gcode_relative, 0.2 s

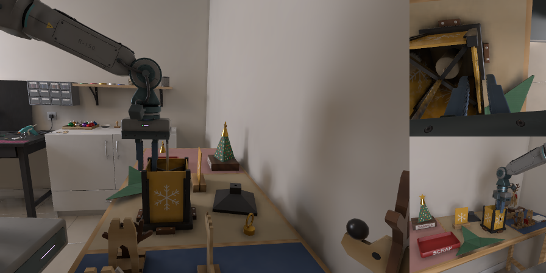R 437 154 142, -1 -1 -100, -99 -11 1, 22. Camera 579 -365 327, 0 98 -20, 100 0 3

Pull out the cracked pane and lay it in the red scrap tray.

G91 G1 X-0.1 Y-0.1 Z-0.6 A0.0 B0.0 C0.0 S0.2
